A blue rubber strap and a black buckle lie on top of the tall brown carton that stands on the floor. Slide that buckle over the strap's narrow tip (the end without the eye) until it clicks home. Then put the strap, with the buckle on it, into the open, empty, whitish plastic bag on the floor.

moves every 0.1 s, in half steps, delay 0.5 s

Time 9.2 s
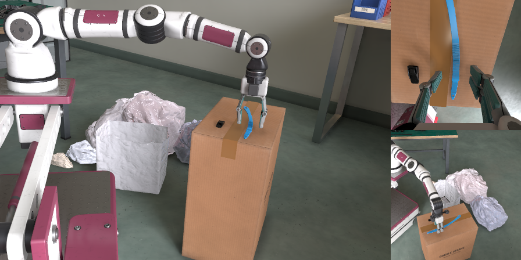C524 R554619543503600500598497479059e467549561

R500508500
R498508499
R498496499
hold
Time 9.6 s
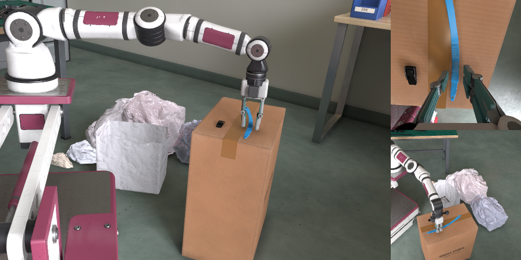C524 R554621542502600500598498478033e467552558

hold
hold
hold
hold
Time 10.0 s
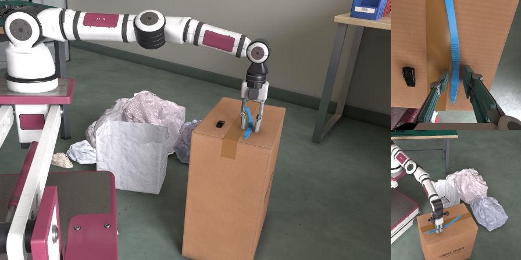C524 R554622542502600500598498478032e467553558

R501498498
R501500498501500498467
R499502497
hold
R500500500500500500500
hold
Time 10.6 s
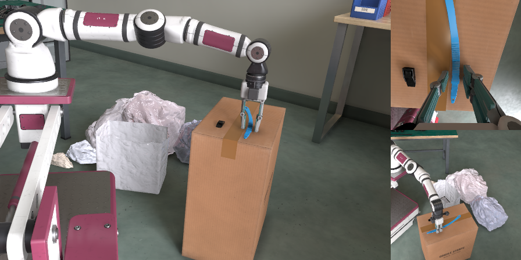C524 R554622542502600500598498478032e467553558

hold
hold
hold
R498502499
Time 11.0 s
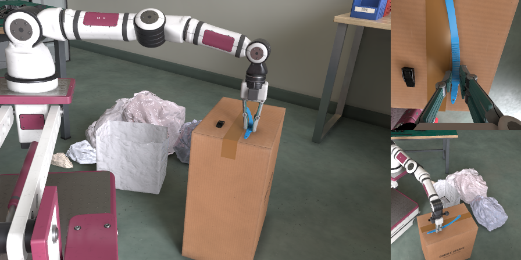C524 R554622542503600500598497478017e467552559

R498504499
hold
hold
hold
hold
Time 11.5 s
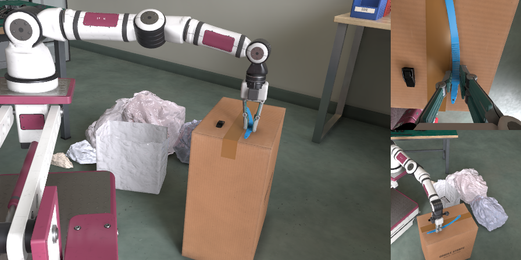C524 R554622542502600500598498478017e467553558

R496492505500500500504
R493482512
R493474519
R490474522
R481480538
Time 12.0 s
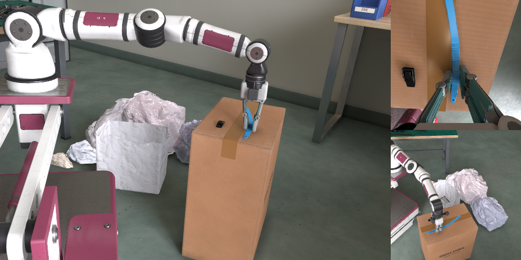C524 R554622542503600500598498478017e467552559

R475486555
R471492566500502500500
R471496566
R471496566
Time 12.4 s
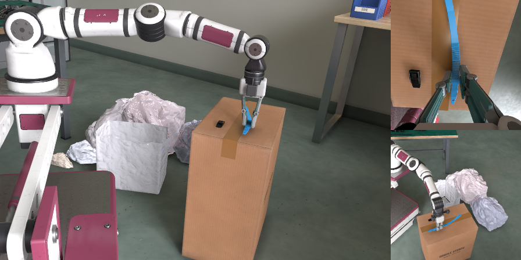C524 R553620545503600500598497478017e467549563

R471496564
R469500563500502500500
R472502556
R480510535
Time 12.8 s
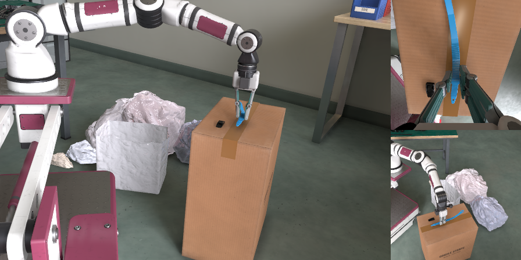C524 R548618558503600500597497477017e464540578

R489516506
R495512496
hold
hold
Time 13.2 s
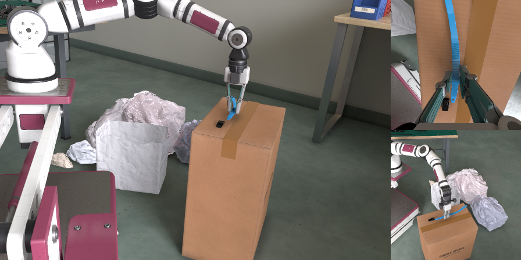C524 R541619572503600500597497476017e458535591

hold
R498496499
R494494493
R486492486499496502500
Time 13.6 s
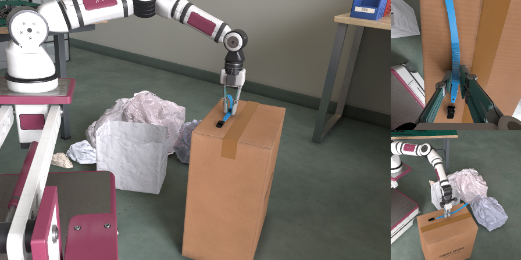C524 R539622574503600500597497476017e457535596

R485492484499494502500
R490494488
R495496490
R497498490
R497498490
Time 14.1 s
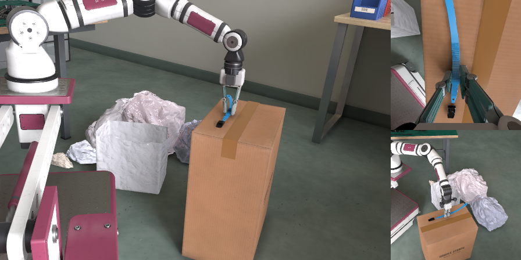C524 R538621573503600500597497477017e456534596

R497498490
R497498490
R497500490
R495500490
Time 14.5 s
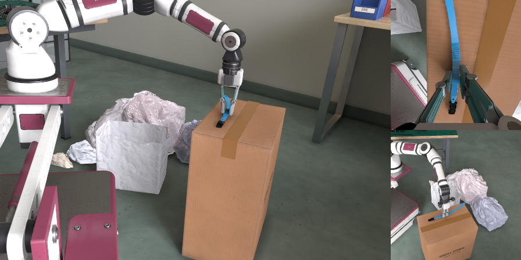C524 R537621571502600500598498479017e456532596

R495498490
R494496487
R493496480
R492496476
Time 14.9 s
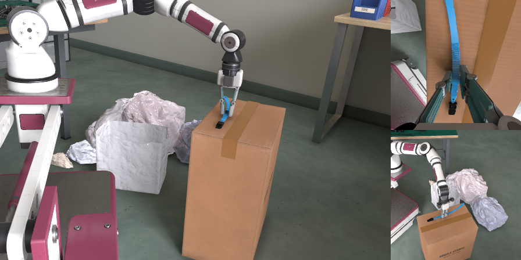C524 R536621569502600500598498479017e456532595

R491496473
R491496473
R491496473
R490496475
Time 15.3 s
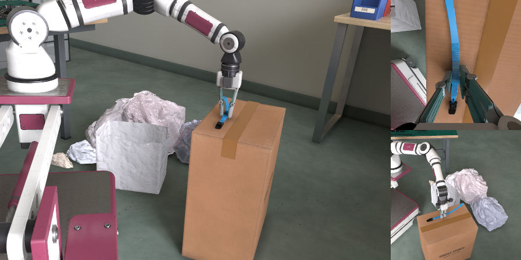C524 R535622567502600500598498479017e456532595

R490496475
R491496473
R491496473
R491496473
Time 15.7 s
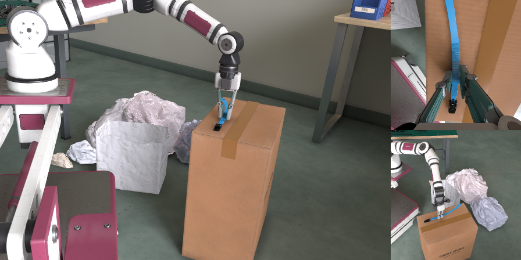C524 R533622561502600500598498479017e456530593

R490496475
R493496480
hold
hold
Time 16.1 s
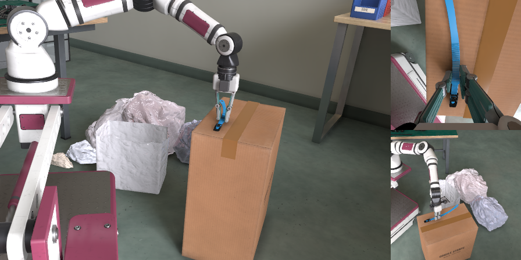C524 R531622556502600500598498479017e457529591

hold
hold
hold
R499494497
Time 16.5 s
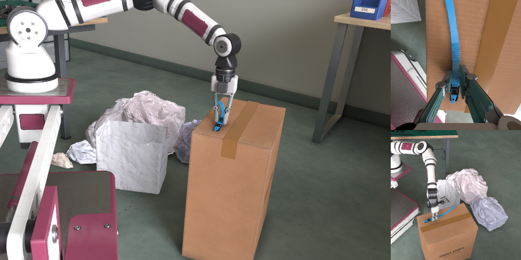C524 R530622551502600500598498479017e457528589

R499492497
hold
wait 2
R497498490
R494498483
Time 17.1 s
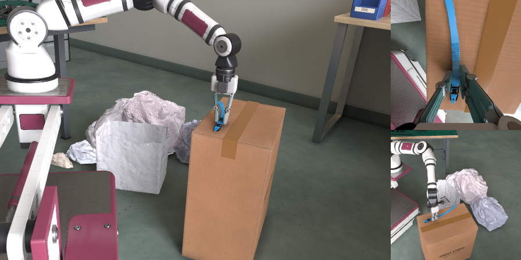C524 R530621551502600500598498479017e457527589

R491496477
R493496480
R494496487
hold
hold
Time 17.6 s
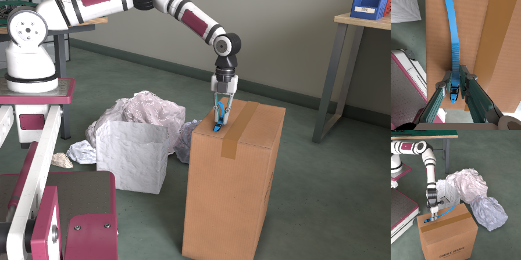C524 R530621550502600499598498479017e457527589

hold
hold
R501496498500500500510
R501496498500500500507
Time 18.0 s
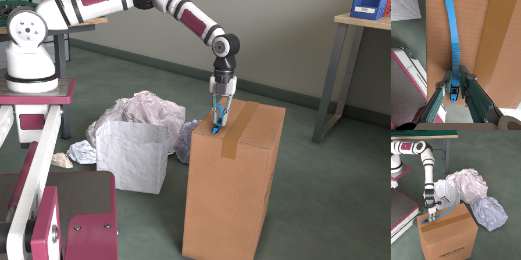C524 R528621547502600500598498479017e457526587

hold
R498498499
R498502499
R498506499501500498500
R499506497
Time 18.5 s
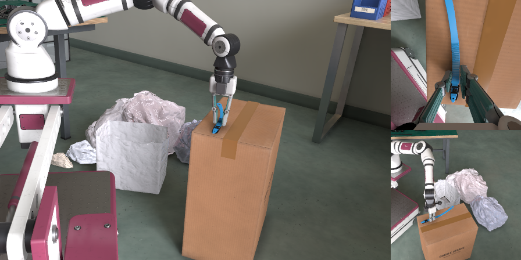C524 R529621547502600499598498479026e457526587

R500502500
hold
R500500500500500500489
hold
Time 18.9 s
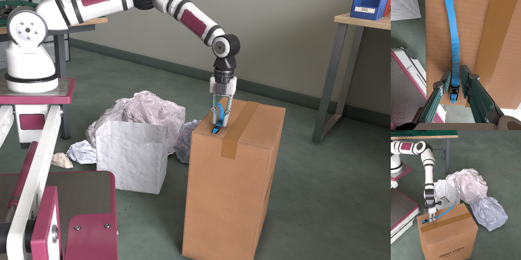C524 R528622547502600499598498479024e457527587

hold
hold
hold
R499500497500500500493
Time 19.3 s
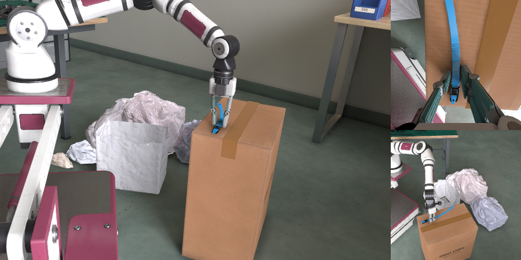C524 R528622547502600500598498479024e457527587

R499494502500498500504
R496482509501492498500
R495474519501486498500
R493474525500482500500
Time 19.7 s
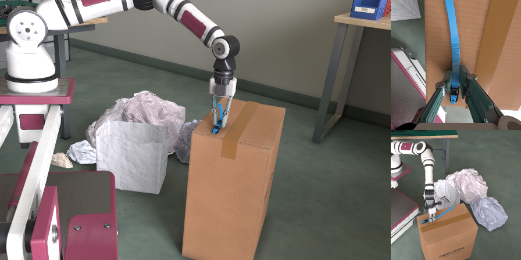C524 R529623547502600500598498479017e457527587

R489482534499478502500
R487488544500470500500
R486492553500466500500
R486496553500464500500
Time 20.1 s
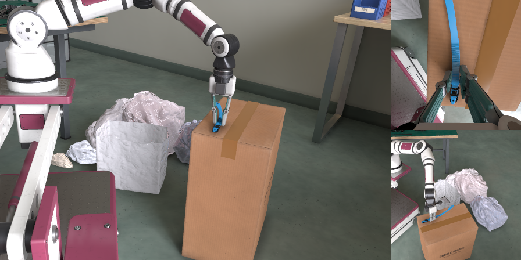C524 R528621549503600500598497483017e457526588

R486498554500464500500
R486496553500464500500
R486496553500464500500
R486496553500466500500
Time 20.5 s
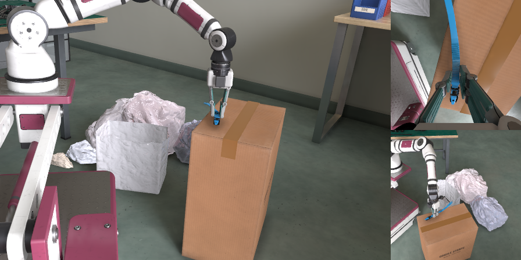C524 R526618557503600500600497502017e453521592

R484496552500466500500
R484496552500464500500
R487496551500464500500
R486496553502464501500
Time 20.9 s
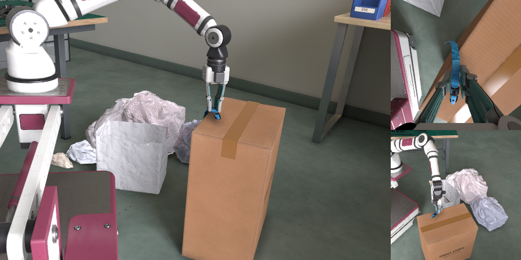C524 R523618569503600501595497530017e449518597

R487496551499466502500
R486496553500466500500
R486496554500464500500
R484494552502464501500
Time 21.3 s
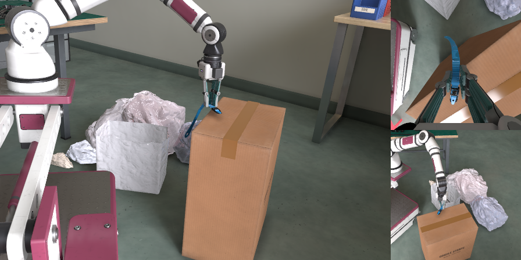C524 R520618581502600501584497554017e445515602

R486496554502464501500
R486496553500464500500
R486500553500466500500
R487502546500468500500
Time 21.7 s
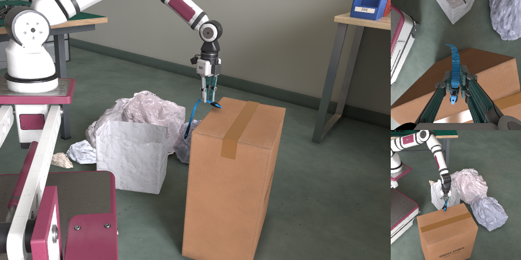C524 R517618592502600502567498574017e442513606

R488506543500470500500
R489508541500474500500
R491506529500482500500
hold
